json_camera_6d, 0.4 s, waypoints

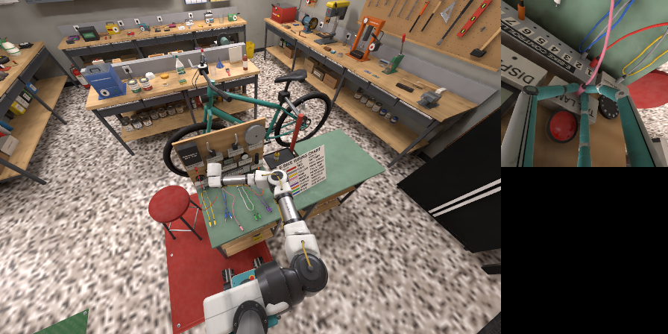R -268 65 1216, -22 17 96, -89 37 -27, 4, tips 0 -18 197, 4 1 200, -2 2 200. Base. Camera 1166, -1 -59 -80
{"arm": {"position": [-0.268, 0.065, 1.216], "rotation": [0.405, 0.912, -0.067, -0.886, 0.374, -0.273], "gripper": 0.004, "thumb": [0.000, -0.018, 0.197], "index": [0.004, 0.001, 0.200], "middle": [-0.002, 0.002, 0.200]}, "base": [0.000, 0.000, 0.000]}

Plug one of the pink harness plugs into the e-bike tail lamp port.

{"arm": {"position": [-0.270, 0.062, 1.216], "rotation": [0.406, 0.912, -0.056, -0.884, 0.377, -0.275], "gripper": 0.048, "thumb": [0.000, 0.009, 0.188], "index": [-0.036, -0.021, 0.175], "middle": [0.035, -0.020, 0.177]}, "base": [0.000, 0.000, 0.000]}
